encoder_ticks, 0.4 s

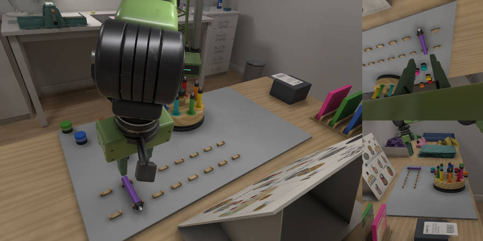R joints -3 61 43 -8 90 150, 1087 14 116, -22 -15 -96, 55 -84 0, 34. Torso joints 575. Base. Camera 1386 93 442, -82 3 -57, -1 100 6
2018,2738,2538,1959,3069,3758,34,575,0,0,2048

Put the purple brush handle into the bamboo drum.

2017,2779,2534,1947,3055,3766,34,575,0,0,2048
